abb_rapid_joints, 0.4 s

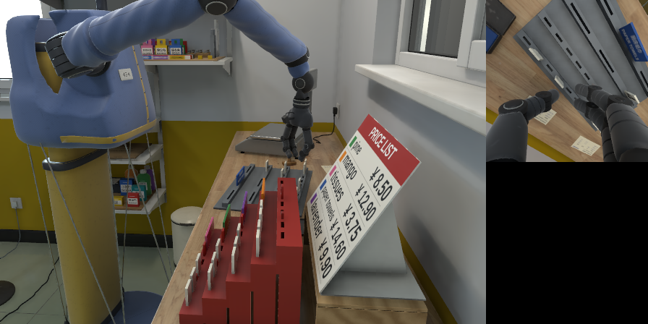R joints 110 13 -122 93 -60 21 30, 791 18 163, -5 4 -100, -75 66 6, 26, tips 0 -25 177, 15 23 178, -15 23 178. Torso joints 832. Base. Camera 950 -1421 586, -23 92 -30, 97 24 -1
MoveAbsJ [110.2,13.3,-122.3,92.8,-60.1,21.3,30.1], vmax, fine, tool0;
g_MoveTo 26.1;
Set_thumb [0.0,-25.4,176.9];
Set_index [15.2,23.2,178.1];
Set_middle [-15.2,23.3,177.9];
Set_torso [832.1];
Set_base [0.0,0.0,0.0];

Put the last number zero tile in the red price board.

MoveAbsJ [109.7,6.1,-124.1,87.8,-57.9,23.9,15.4], vmax, fine, tool0;
g_MoveTo 25.8;
Set_thumb [0.0,-25.4,177.0];
Set_index [15.2,23.3,178.1];
Set_middle [-15.2,23.4,177.8];
Set_base [0.0,0.1,0.0];
